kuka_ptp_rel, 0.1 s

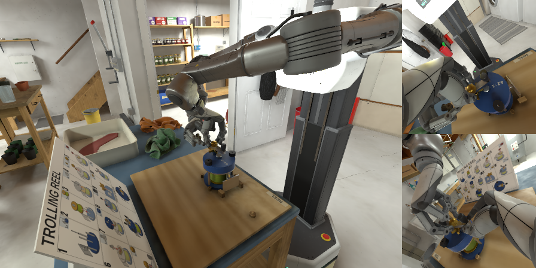R joints 50 57 -77 112 132 5 10, 554 -39 148, -21 92 -34, 98 22 0, 4, tips 16 35 134, 17 64 135, 7 47 76, -11 44 67. L joints 84 28 -85 84 125 -85 -104, 543 12 167, 0 1 -100, 99 16 0, 28, tips 15 -28 134, 26 -73 136, 6 -73 136, -11 -45 64. Torso joints 803. Base. Camera 852 558 498, -39 -82 -43, -89 44 -4

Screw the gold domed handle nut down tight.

R: PTP_REL {A1 -0.06, A2 0.00, A3 0.07, A4 -0.02, A5 -0.04, A6 -0.06, A7 0.01}
R: GRIP(0.0)
R: SET_middle({middle_x 0.0, middle_y 0.1, middle_z -1.0})
R: SET_ring({ring_x 0.0, ring_y 0.5, ring_z -1.8})
L: PTP_REL {A1 -0.57, A2 2.26, A3 0.08, A4 2.45, A5 -0.13, A6 5.16, A7 6.83}
L: GRIP(17.1)
L: SET_thumb({thumb_x 0.5, thumb_y -1.5, thumb_z 0.0})
L: SET_index({index_x -0.1, index_y 1.0, index_z 0.0})
L: SET_middle({middle_x 0.0, middle_y 1.8, middle_z 0.0})
